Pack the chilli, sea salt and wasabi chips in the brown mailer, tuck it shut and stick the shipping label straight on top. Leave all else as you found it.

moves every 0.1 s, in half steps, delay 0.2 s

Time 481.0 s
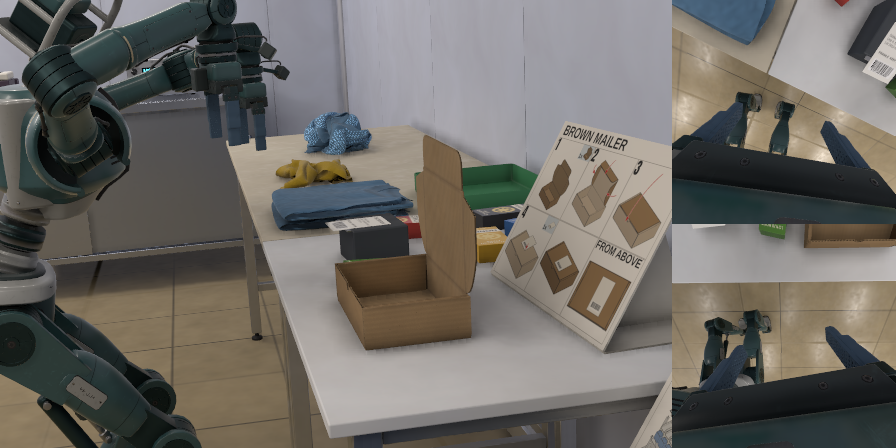C514 R446557648500600500539500408110e395524598 L448572737501600500538499407110e406536797

hold
B501499498
B505495491
B509490482
B514486472
B518481464
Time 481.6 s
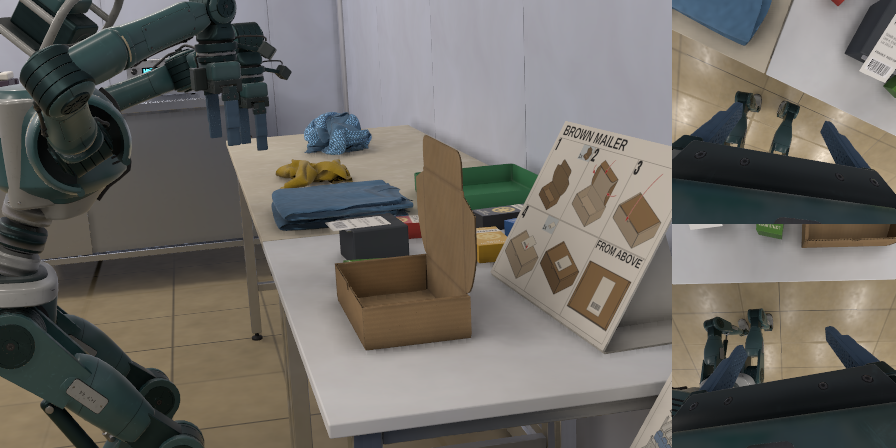C514 R446557645500600500536500407110e394524595 L451572733501600499535499406110e411536795

B523477456
B526473449
B529469443
B531466438
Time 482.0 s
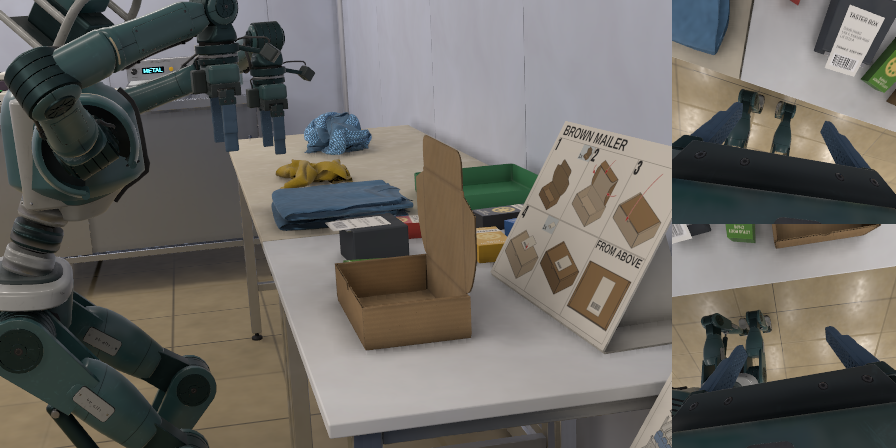C514 R449557627500600500524500403110e391524584 L465572714501600499523499403110e433536780

B533463433
B534461429
B535460427
B536460426
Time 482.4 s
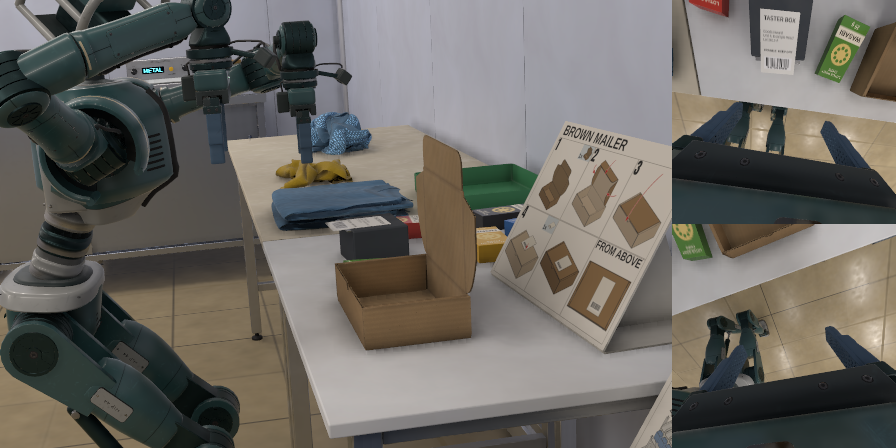C514 R448557598500600500504500400110e383524568 L481572680501600499503499400110e463536752

B536460426
B536461427
B534462430
B533464434
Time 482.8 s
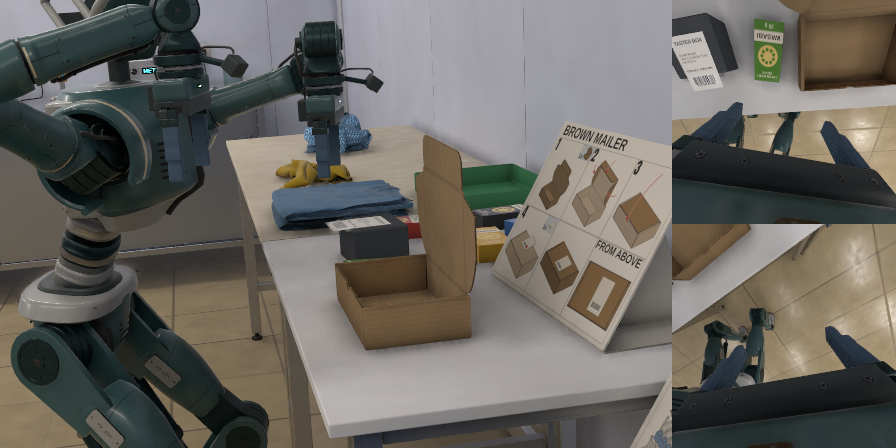C514 R441557571500600500485500401110e373524556 L490572645500600499484499401110e483536724

B531466438
B528469443
B525473449
B521478457
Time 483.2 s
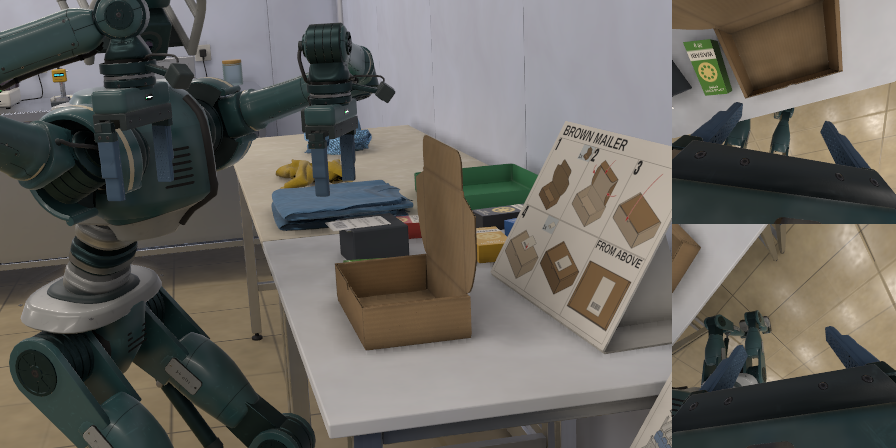C514 R428557543500600500464500407110e357524542 L492572605500600499463500407110e503536678

B517482465
B513486474
B509491482
B505496491
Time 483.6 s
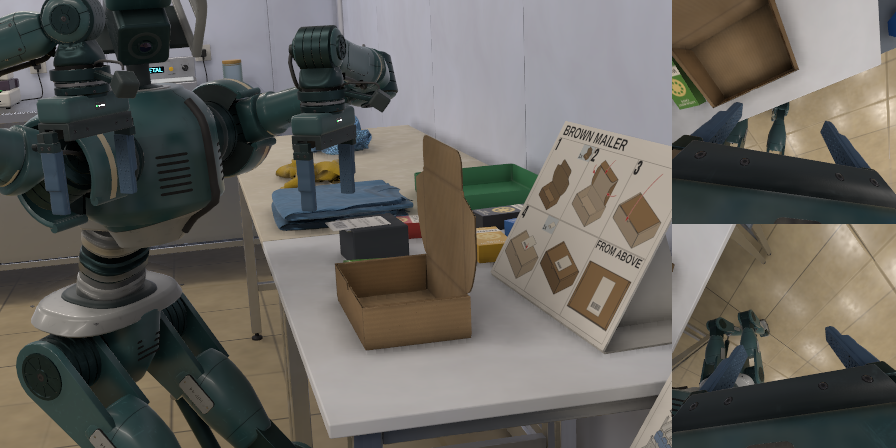C514 R420557531500600500455500411110e349524538 L489572586500600499454500411110e508536659

hold
hold
hold
hold
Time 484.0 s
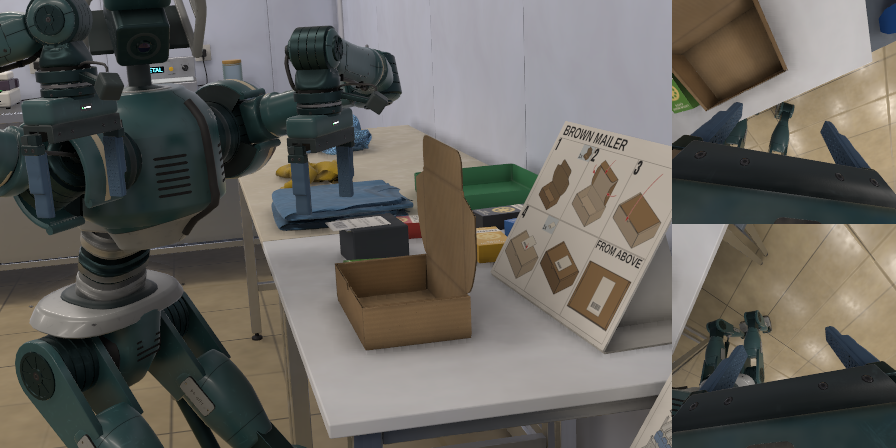C514 R418557529500600500452500412110e347524536 L489572582500600499452499413110e510536653

L508498529500490500478e511480532
L515494561500476500500e525472563
L522488593500464500500
L526486613500458500500
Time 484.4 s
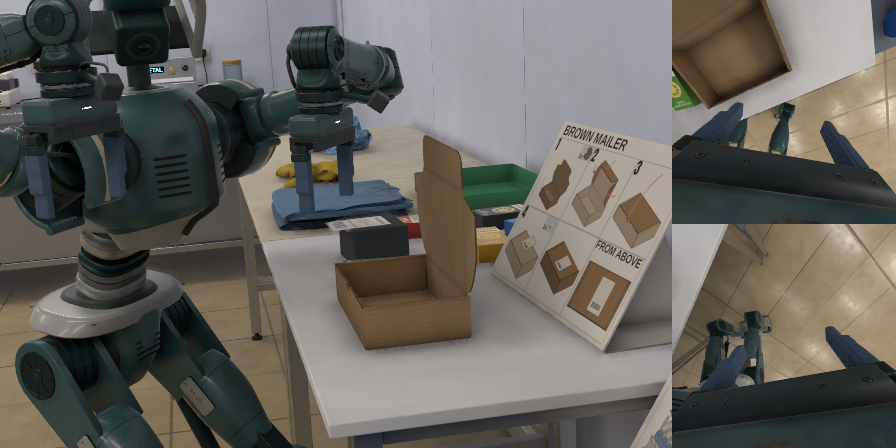C514 R418557529500600500453500412110e347524536 L490571588501600499459499409100e512532660

L528486623501454502500
L529486625503452501500
L529486625503452501500e511496625
L529486625502452499500e500496628
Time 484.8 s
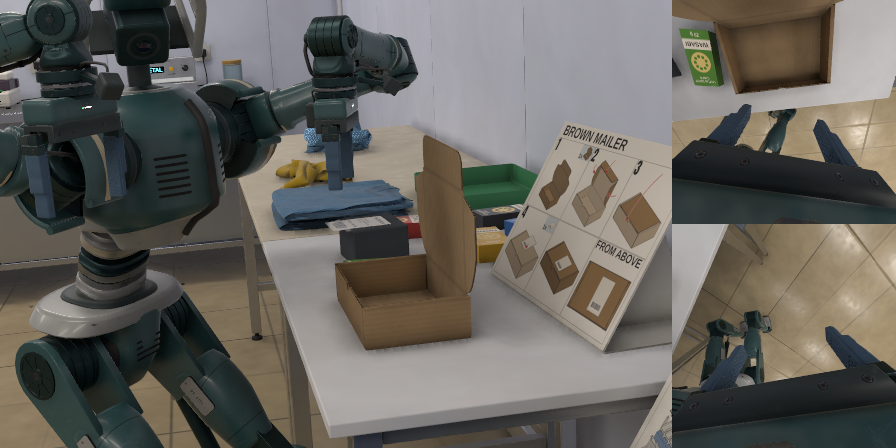C514 R418557529500600500453500412110e347524536 L496568614500600499491499400088e519532684

L529486627502452499500
L531488626503450501500
L534490622501450502500
L540494620502450499500
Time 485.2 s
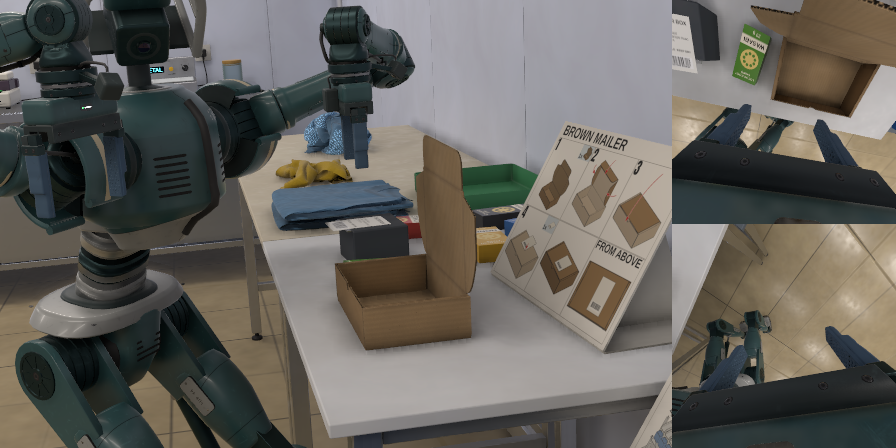C514 R418557529500600500453500412110e347524536 L501566637501600499522499403088e518532705

L551504615502448499500
L564514610503448501500e452538598
L575526601503448501500e452538583
L584534591502448499500e458540565
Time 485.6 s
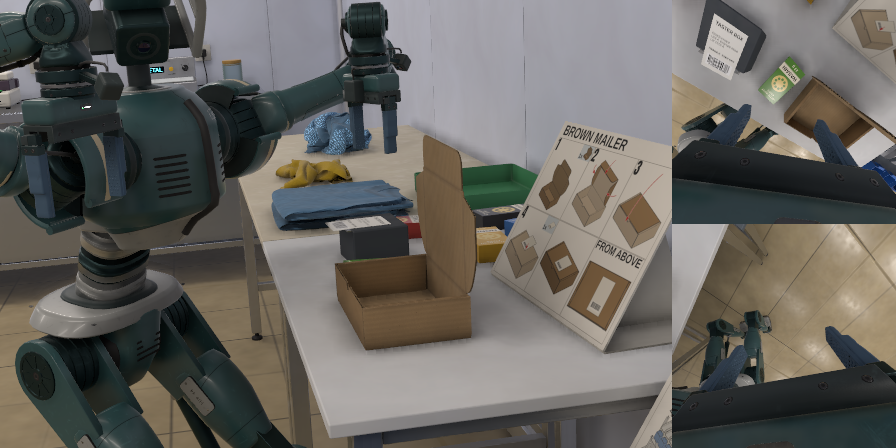C514 R418557529500600500453500412110e347524536 L513567665500600499561499421088e508541735

L590544579502448499500e466534547
L595550571502450499500
L599552565502452499500
L603554563502452499500
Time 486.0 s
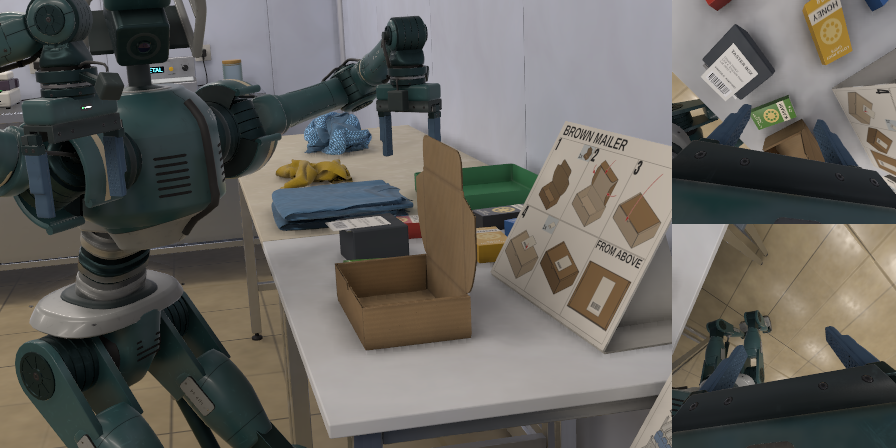C514 R418557529500600500453500412110e347524536 L531575683500600499586500449088e500548746

L603556563502452499500
L601556564501452497500
L600556562501452497500
L602556561502452499500
